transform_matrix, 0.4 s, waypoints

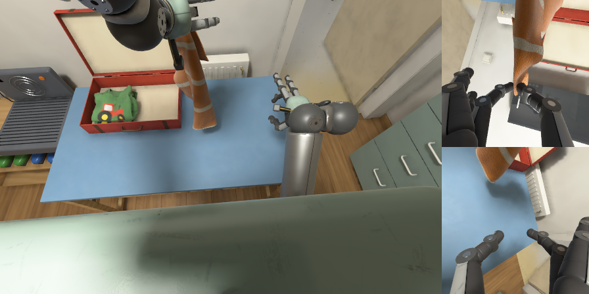R 499 -214 270, 64 34 -69, 76 -18 63, 40, tips 0 -30 145, 23 103 129, 0 28 147, -23 103 129. L 599 47 528, 86 -17 -47, 11 98 -15, 1, tips 0 11 145, 23 -78 145, 0 -8 147, -23 -78 145. Base. Head -5 64. Camera 116 -5 804, 44 -4 -90, -8 -100 0
right matrix: -0.090 0.759 0.645 0.499 0.925 -0.176 0.337 -0.214 0.370 0.627 -0.686 0.270; gripper: 0.040; thumb: 0.000 -0.030 0.145; index: 0.023 0.103 0.129; middle: 0.000 0.028 0.147; ring: -0.023 0.103 0.129
left matrix: -0.490 0.112 0.865 0.599 -0.078 0.982 -0.171 0.047 -0.868 -0.151 -0.472 0.528; gripper: 0.001; thumb: 0.000 0.011 0.145; index: 0.023 -0.078 0.145; middle: 0.000 -0.008 0.147; ring: -0.023 -0.078 0.145
base: 0.000 0.000 0.000
head: -0.083 1.115

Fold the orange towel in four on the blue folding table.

right matrix: -0.090 0.759 0.645 0.499 0.925 -0.177 0.337 -0.215 0.370 0.627 -0.686 0.269; gripper: 0.039; thumb: 0.000 -0.029 0.145; index: 0.023 0.102 0.130; middle: 0.000 0.029 0.146; ring: -0.023 0.102 0.129
left matrix: -0.496 0.332 0.802 0.600 0.038 0.931 -0.363 0.049 -0.867 -0.150 -0.475 0.526; gripper: 0.000; thumb: 0.000 -0.006 0.138; middle: 0.000 0.017 0.134
